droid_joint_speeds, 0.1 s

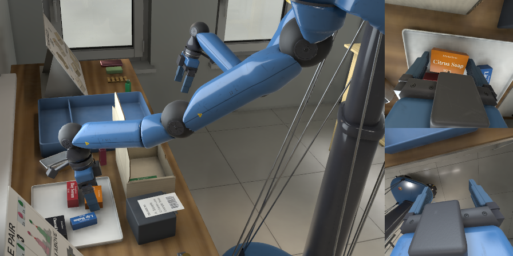R joints 29 15 101 13 -107 -54, 504 -398 141, 23 13 -97, 50 -87 0, 94. L joints 2 42 35 5 -88 -156, 607 218 21, -19 -10 -98, -45 89 0, 93. Torso joints 680. Base. Camera 109 1205 925, 18 -84 -51, -97 -24 7

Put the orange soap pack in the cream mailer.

[0.00, 0.00, 0.01, 0.00, 0.00, 0.00, 0.00, 0.00, -0.01, 0.03, 0.00, -0.01, 0.00, 0.22, 0.000, 0.000, 0.000, 0.00]
